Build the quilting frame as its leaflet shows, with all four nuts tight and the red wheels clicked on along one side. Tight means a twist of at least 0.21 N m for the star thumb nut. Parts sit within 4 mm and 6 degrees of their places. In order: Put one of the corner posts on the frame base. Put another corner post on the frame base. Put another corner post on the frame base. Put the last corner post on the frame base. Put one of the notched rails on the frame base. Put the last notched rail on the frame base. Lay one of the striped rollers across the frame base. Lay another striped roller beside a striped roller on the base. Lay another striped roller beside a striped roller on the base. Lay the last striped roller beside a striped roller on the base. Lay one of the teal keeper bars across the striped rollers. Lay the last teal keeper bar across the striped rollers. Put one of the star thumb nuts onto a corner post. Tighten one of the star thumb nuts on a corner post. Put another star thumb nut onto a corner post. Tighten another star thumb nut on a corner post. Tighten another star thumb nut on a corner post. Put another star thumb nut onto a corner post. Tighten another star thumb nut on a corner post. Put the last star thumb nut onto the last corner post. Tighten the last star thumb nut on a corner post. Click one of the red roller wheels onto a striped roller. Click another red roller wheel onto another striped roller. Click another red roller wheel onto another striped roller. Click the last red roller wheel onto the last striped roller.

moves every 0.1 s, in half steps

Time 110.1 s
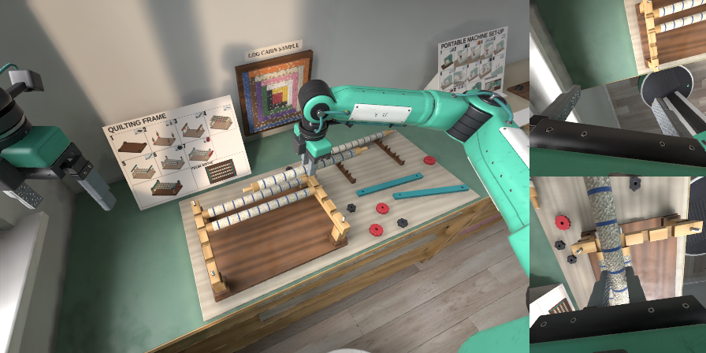C549 R520627365500600501537501407024e614588366 L419574303500600500600500495110e425547214

R410506408e404496505
R410510410e402500501
R414518412e398502495
R424528422
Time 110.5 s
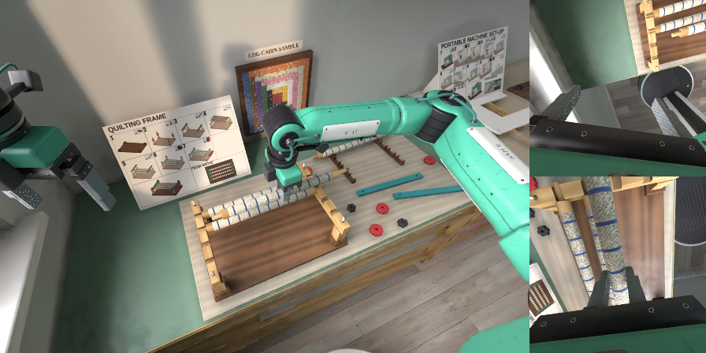C549 R501631347500600501537501407024e593587366 L419574302500600500600500495110e425547214

R439540437
R460546458
R479548477
R494538490
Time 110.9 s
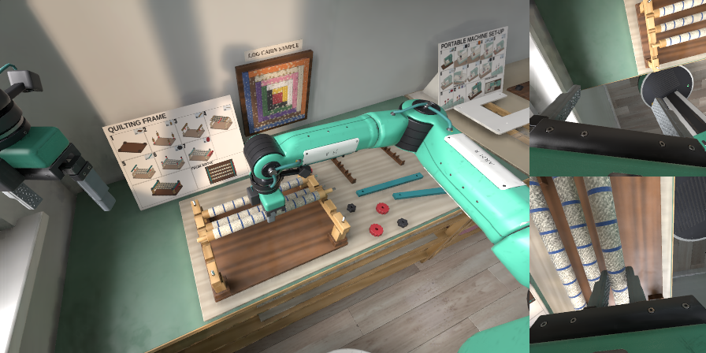C549 R493641339500600501537501407024e582591364 L419574302500600500600500495110e425547214

R500524496
hold
R502500500
hold
hold
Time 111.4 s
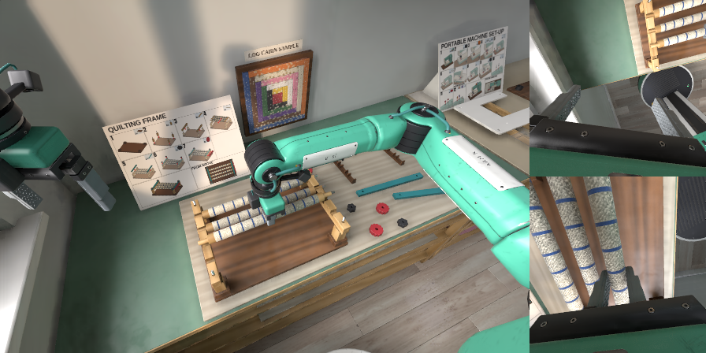C549 R493643339500600501537501407024e582593364 L419574302500600500600500495110e425547214

hold
hold
hold
R504498500
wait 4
R502498498
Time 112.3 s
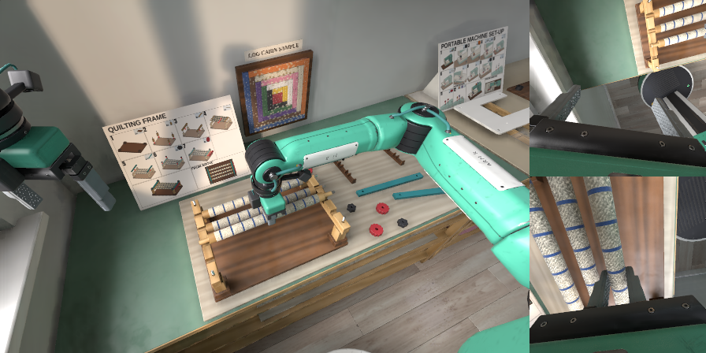C549 R494643340500600501537501407024e582593365 L419574302500600500600500495110e425547214

R502500498500500502500
R502504498
R502506498
R502506498
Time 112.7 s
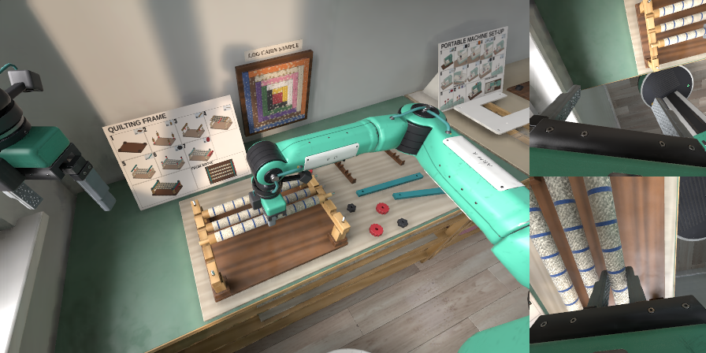C549 R494645340499600501537501407024e583594365 L419574302500600500600500495110e425547214

R502508498
R502508498
R502508498
R500508498
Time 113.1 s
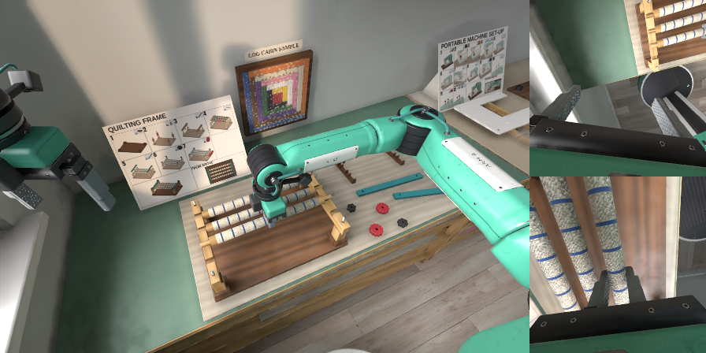C549 R494647340499600501537501407024e583595365 L419574302500600500600500495110e425547214

R500508498
R500508498
R502508498
R502508498
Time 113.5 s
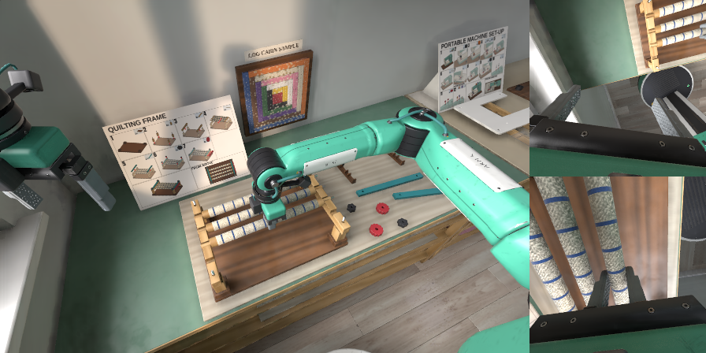C549 R494649339499600501537501407024e583596365 L419574302500600500600500495110e425547214

R502506498
hold
hold
R502498498
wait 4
R502498498500500500511
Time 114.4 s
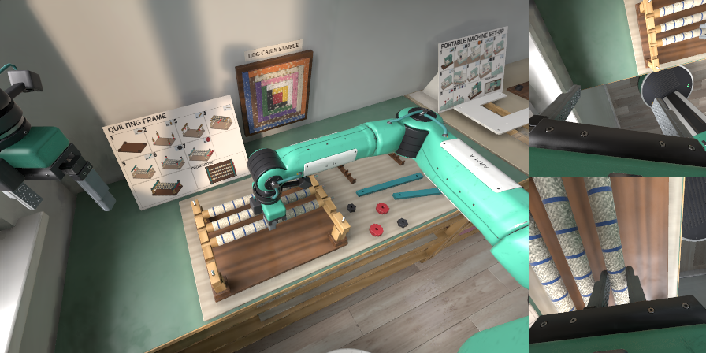C549 R494650339499600501537501407024e583596365 L419574302500600500600500495110e425547214

hold
hold
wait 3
R500492500
R500480500
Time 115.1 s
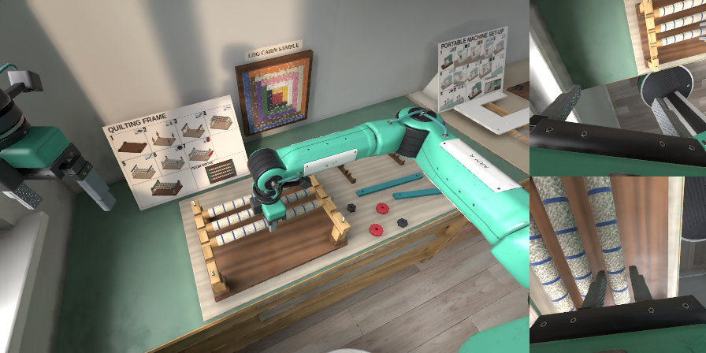C549 R494649340499600501537501407035e583596365 L419574302500600500600500495110e425547214

R504460500
R508444504
R521436521
R538438542500500500496
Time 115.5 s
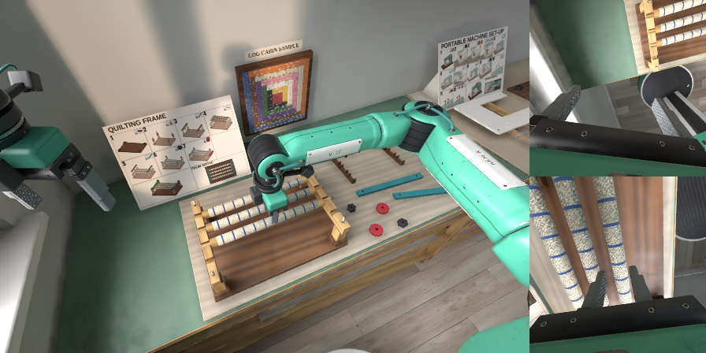C549 R496639341499600501537501407035e585591365 L419574302500600500600500495110e425547214

R557450565
R572466580
R580478590
R584482594
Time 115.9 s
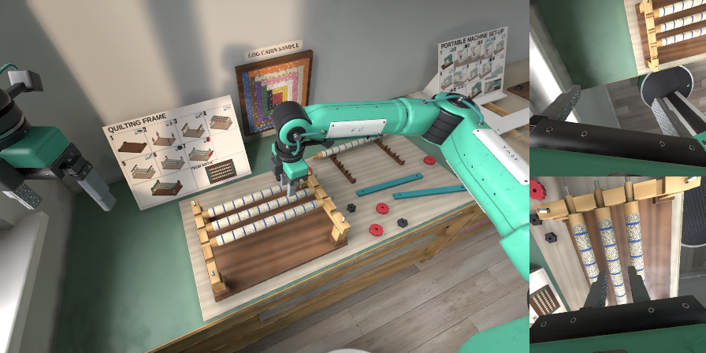C549 R509631357499600501537501407031e601589366 L419574302500600500600500495110e425547214

R584488594e582494496
R584492594
R582494594
R582496594
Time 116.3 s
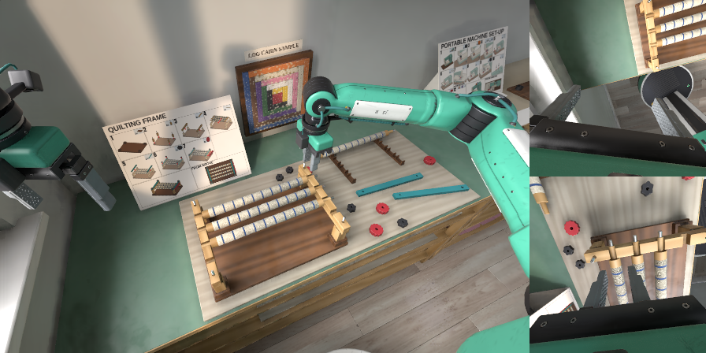C549 R527629378499600500537501407031e618588365 L419573302500600500600500495110e425548214

R584500594
R584498594
R582498594e541500490
R582498592e530496491
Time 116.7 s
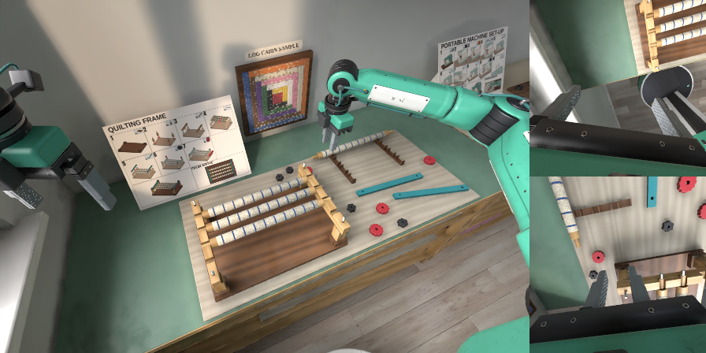C549 R545629398499600500537501407031e630589363 L420574303500600500600500495110e425547214

R582504592e524500493
R580512590e516506495
R578522590e510506496
R576534588502498498500e500510500
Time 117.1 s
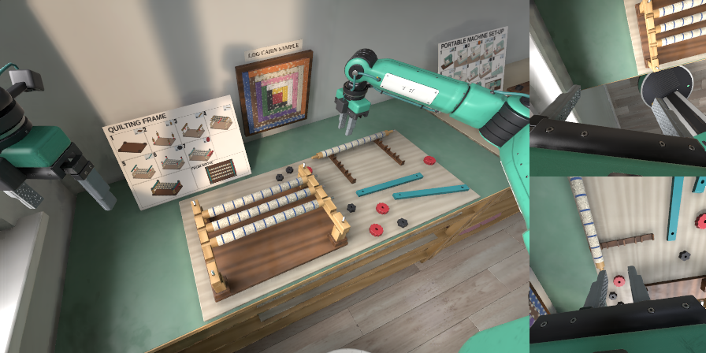C549 R562632418499600500537501407031e635590361 L420574303499600500600501495110e425547214

R574544586e494512502
R570552579
R563560569
R549566556
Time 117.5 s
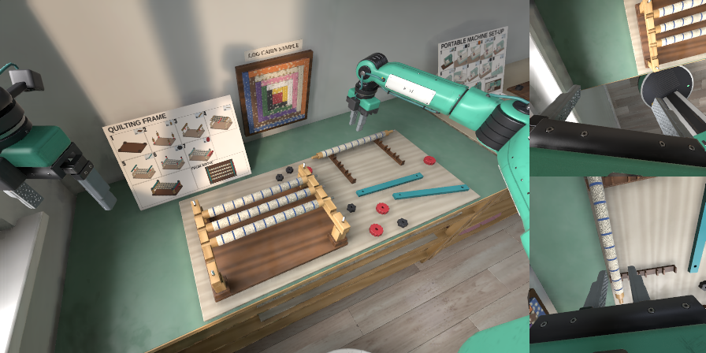C549 R577643435499600500538500407031e634593361 L420574303499600500600501495110e425547214

R530564537
R515558519
R504540504
R500522498
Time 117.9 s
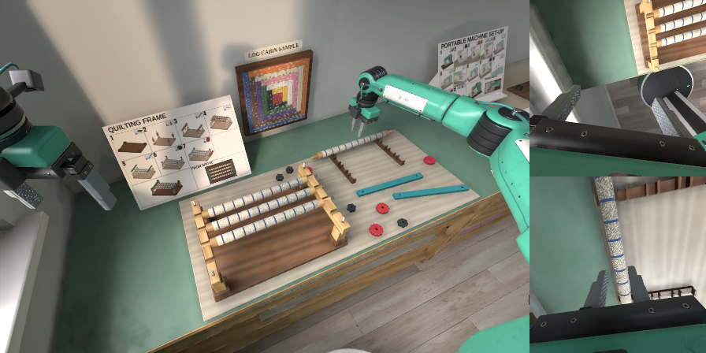C549 R582656441500600501538501407031e632597362 L419574303500600500600500495110e425547214

R498508496
hold
hold
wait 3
R498494496
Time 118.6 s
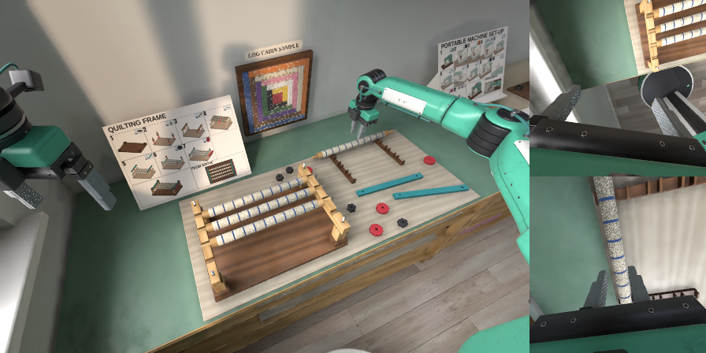C549 R581657441500600501538501407031e632597362 L420574303500600500600500495110e425547214

hold
R498496496
hold
hold
R500506496
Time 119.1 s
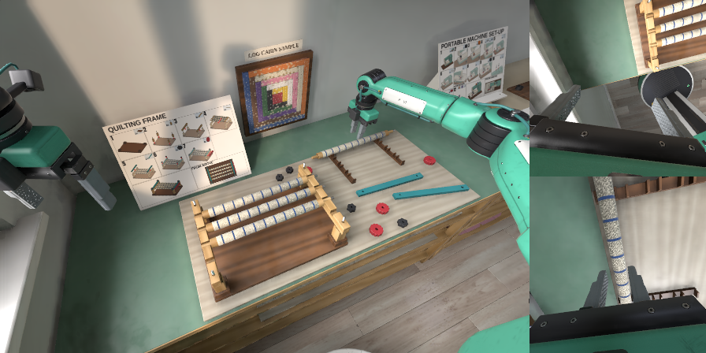C549 R581657441500600501538501407031e632597362 L420574303500600500600500495110e425547214

R500518496
R502534496
R502546496
R500546496
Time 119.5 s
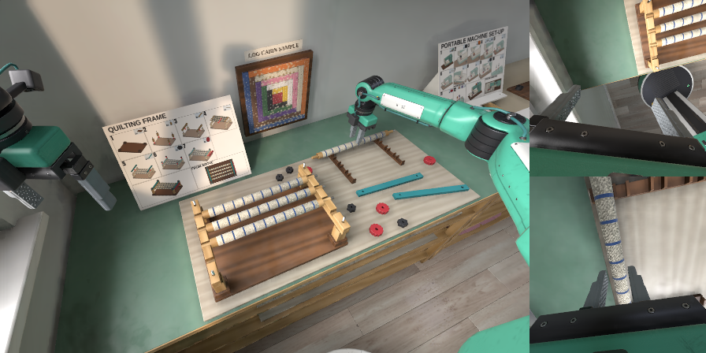C549 R581664441500600501538501407031e632600362 L420574303500600500600500495110e425547214

R498540496
R498524498
R500512498500502500500
hold
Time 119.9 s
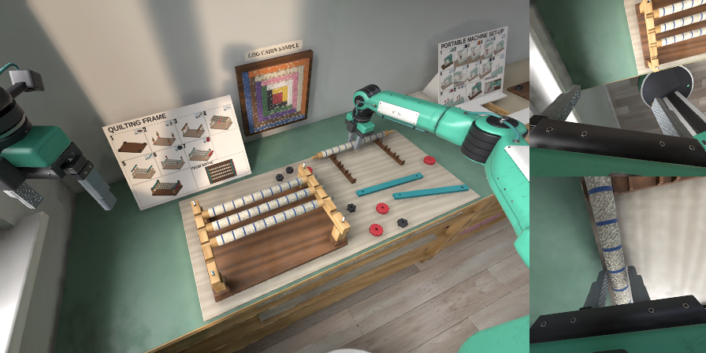C549 R581670441500600501537501407031e630602362 L419574303500600500600500495110e425547214

R500498496
R500496496500500500469
hold
hold
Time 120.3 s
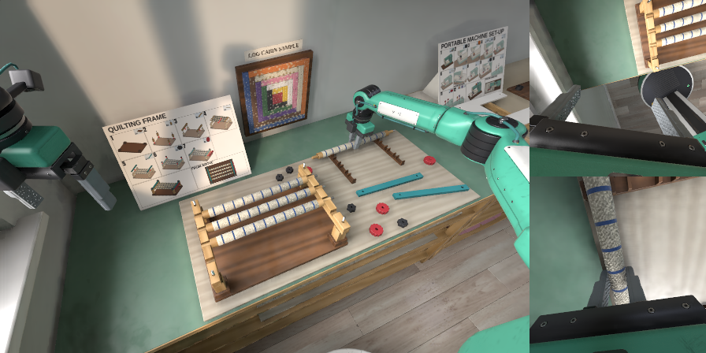C549 R581671441500600500537501407024e630602362 L420574303500600500600500495110e425547214

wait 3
R500488498
R500476498
R498452494
R493428488
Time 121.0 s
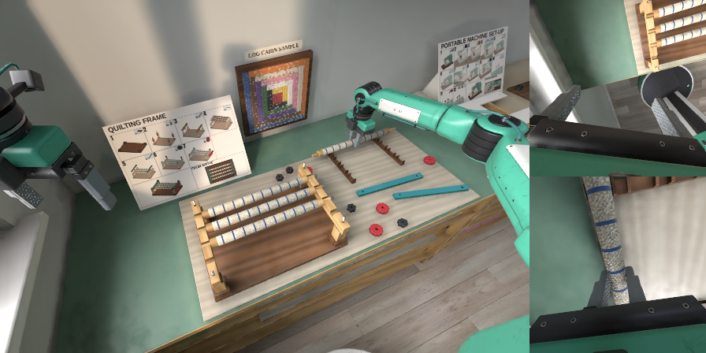C549 R581666441500600501537501407024e631601362 L420574303500600500600500495110e425547214

R481410471
R468400454
R455402436e514466497
R444408421
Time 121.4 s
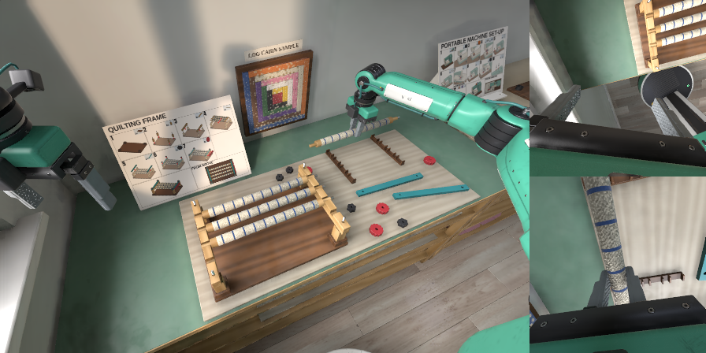C549 R575647432499600501537501407024e636594361 L420573303500600500600500495110e425547214

R440412413
R436418411
R432430407
R429448402
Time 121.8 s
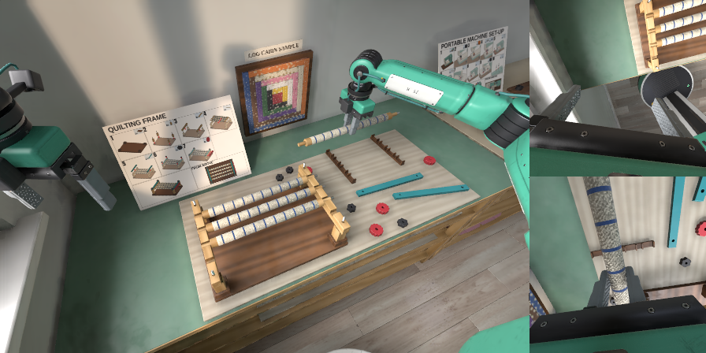C549 R562631414500600501537501407024e637590360 L419574303500600500600500495110e425547214

R425468396e478488507
R421484390
R419494388
R417498386
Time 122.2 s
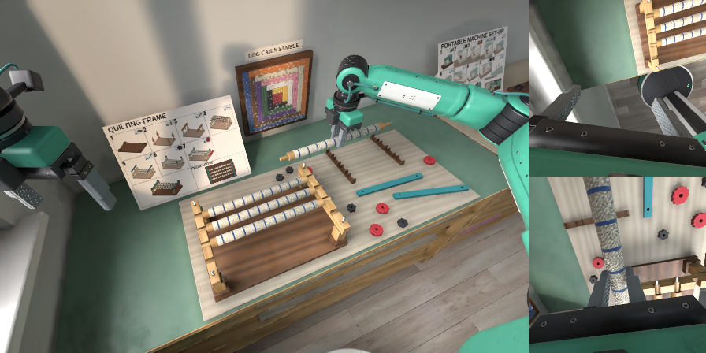C549 R546627392500600501537501407024e632588362 L419574303500600500600500495110e425547214

R417500386
R417498386e437492515
R417498388e429490515
R419498388
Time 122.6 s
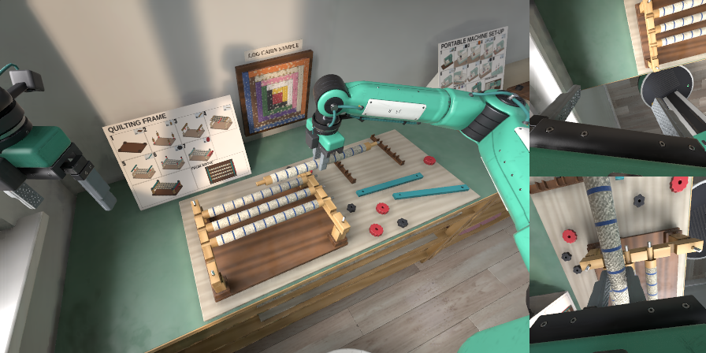C549 R529627369500600501537501407024e620587365 L419574303500600500600500495110e425547214

R419502388
R419508388
R419512388
R423516390
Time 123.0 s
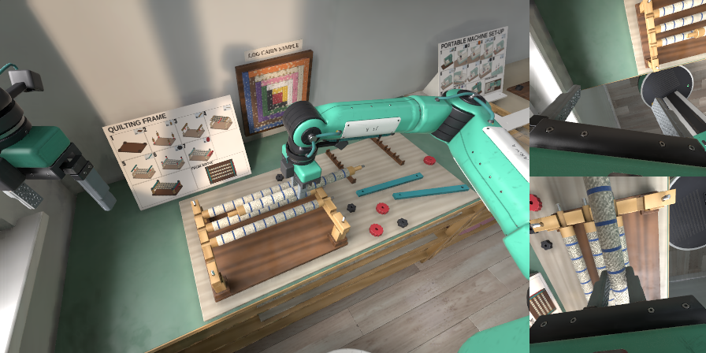C549 R512629347500600501537501407024e601587366 L419574303500600500600500495110e425547214

R431526403
R442538417
R463548444e442520491
R480552467e468520494
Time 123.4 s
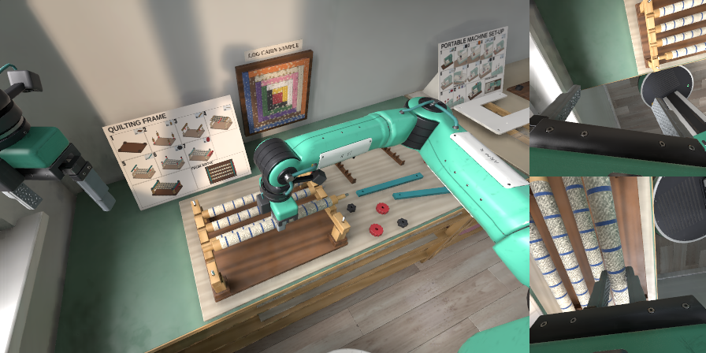C549 R499637330500600501537501407024e584590365 L419574302500600500600500495110e425547214

R493540488
R500524496
R502510500
R502502498
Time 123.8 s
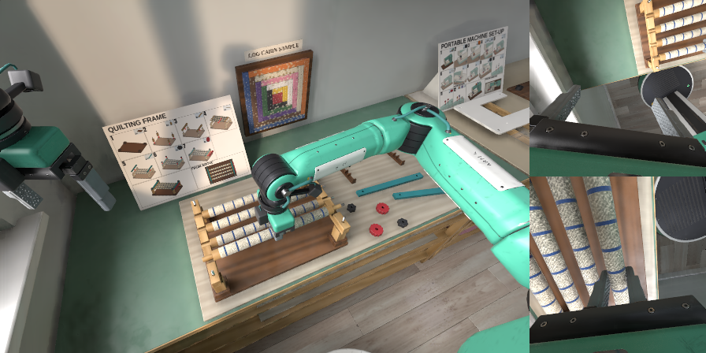C549 R498644328500600501537501407024e582593365 L419574302500600500600500495110e425547214

hold
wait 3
R502498500
R504498502
hold
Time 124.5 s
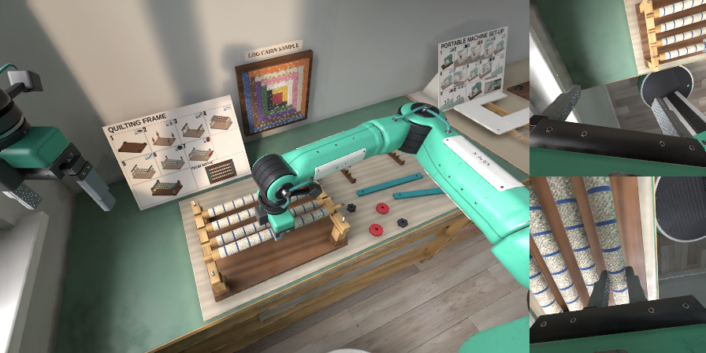C549 R498644328500600501537501407024e583593365 L419574302500600500600500495110e425547214

R502498498
hold
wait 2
R502500498
hold
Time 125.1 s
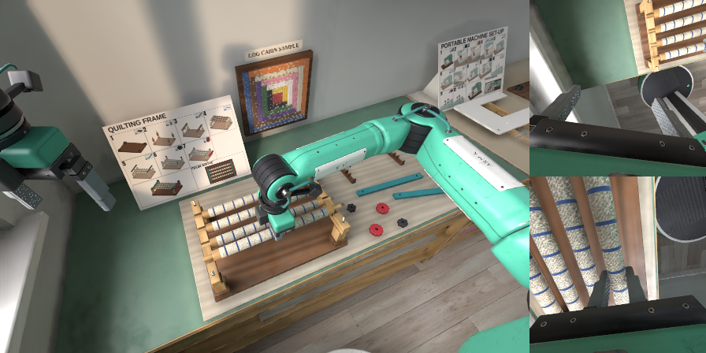C549 R498644328500600501537501407024e583593365 L419574302500600500600500495110e425547214

R502502498
R502504498
R502508498
R500508498
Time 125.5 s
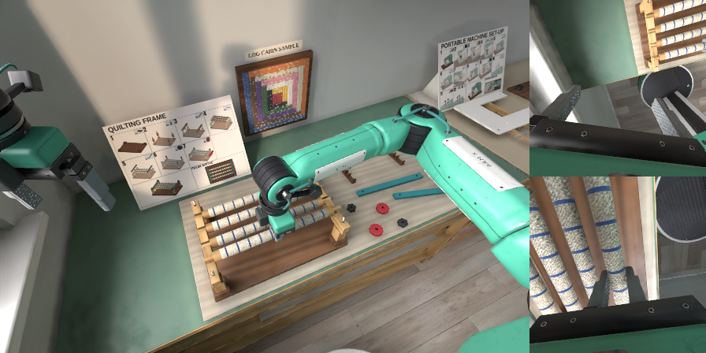C549 R498645328500600501537501407024e583594365 L419574302500600500600500495110e425547214

R500508498
R502508498
R502508498
R502508498
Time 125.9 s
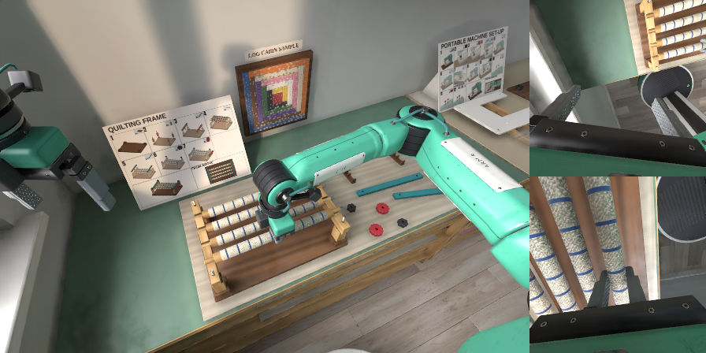C549 R498648328500600501537501407024e583595365 L419574302500600500600500495110e425547214

R502510498
R502508498
R502508498
R502506498
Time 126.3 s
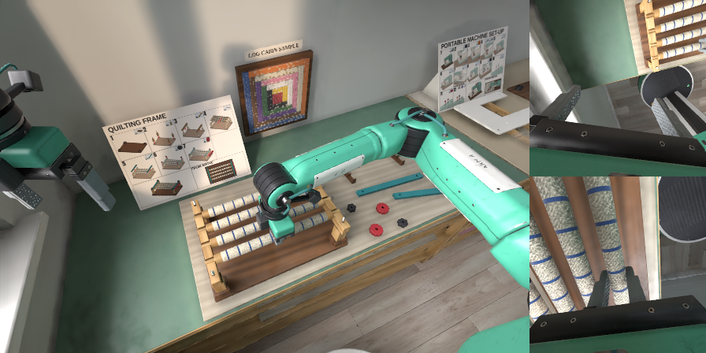C549 R498650328500600501537501407024e583596365 L419574302500600500600500495110e425547214

hold
R502498498
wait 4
R502498498500500500511
hold
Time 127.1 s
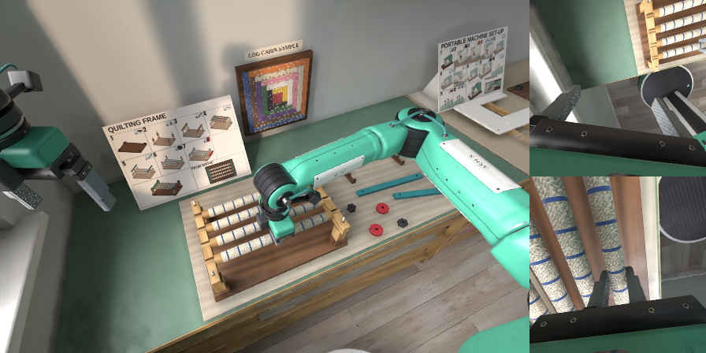C549 R498650328500600501537501407032e583596365 L419574302500600500600500495110e425547214

hold
hold
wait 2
R500490498
R500478498
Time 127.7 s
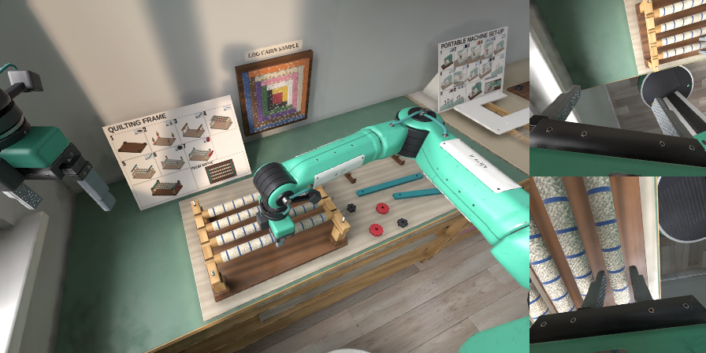C549 R498649328500600501537501407035e583596365 L419574302500600500600500495110e425547214

R502456500
R504434500
R516424507
R531428518500500500503
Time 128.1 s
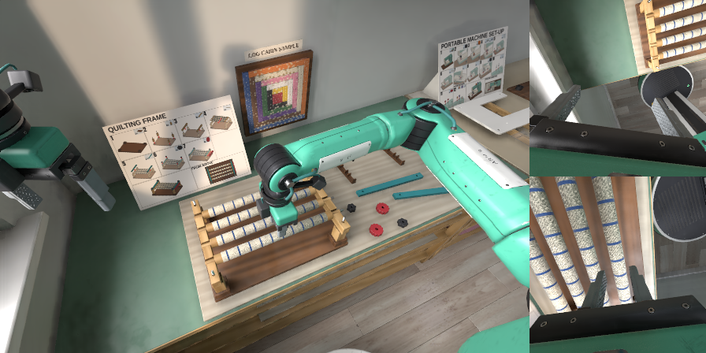C549 R500636329500600501537501407037e584590365 L419574302500600500600500495110e425547214

R558454535500502500500
R582484548
R599508561500502500500
R607520565500504500500e620508498
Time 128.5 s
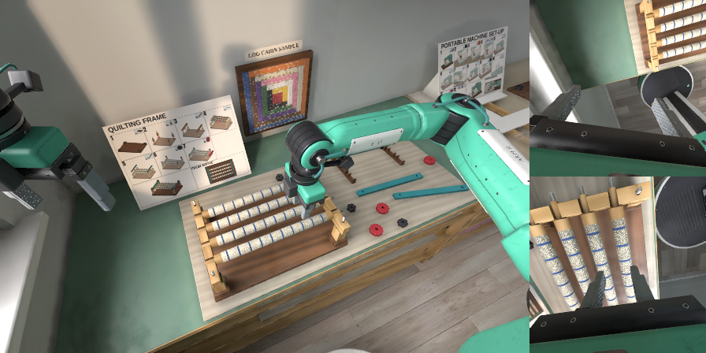C549 R518633340499600501535501406038e602589366 L419574302500600500600500495110e425547214

R609524567
R609524565
R609524565500502498500
R609524565502504498500
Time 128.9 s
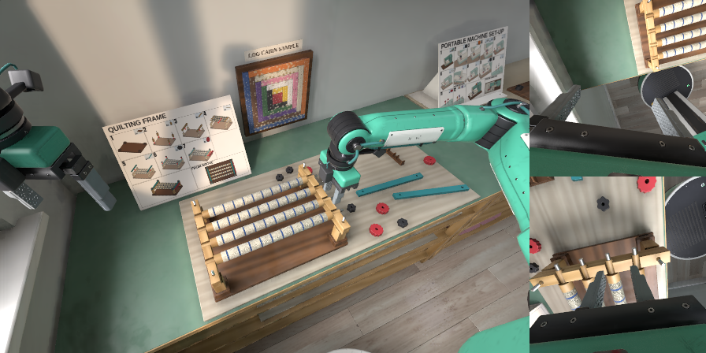C549 R541639354499600500533500406038e630592363 L419574302500600500600500495110e425547214

R609524565
R609524565500504500500
R607524567
R607524567
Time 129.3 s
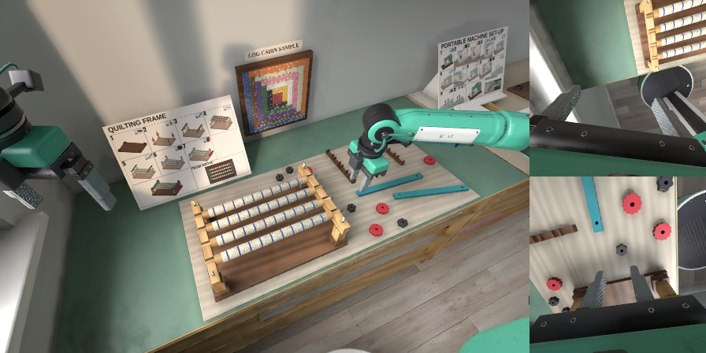C549 R563645368499600500531500405038e653594353 L420574302500600500600500495110e425547214

R607524565502502498500
R607526563502504498500
R593534557
R578544546500502500500
